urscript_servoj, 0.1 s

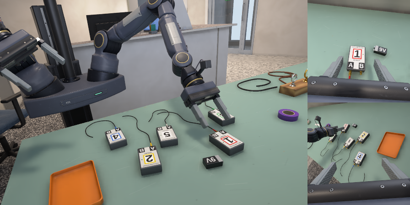R joints 1 0 -2 128 41 25 123, 431 -152 257, 54 50 -67, 35 -86 -36, 110. L joints 19 57 16 83 33 -11 109, 715 220 71, 77 -15 -62, -19 -98 0, 74. Torso joints 502. Camera 1022 -207 362, -76 52 -40, 59 80 -9
servoj([0.0185, -0.0003, -0.0367, 2.2257, 0.7207, 0.4291, 2.1506]) # right
rq_move(0) # right
servoj([0.3230, 0.9886, 0.2856, 1.4424, 0.5765, -0.1834, 1.8979]) # left
rq_move(83) # left
set_torso([0.502])

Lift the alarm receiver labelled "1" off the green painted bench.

servoj([0.3314, 1.0207, 0.2897, 1.4080, 0.5667, -0.1769, 1.8920]) # left
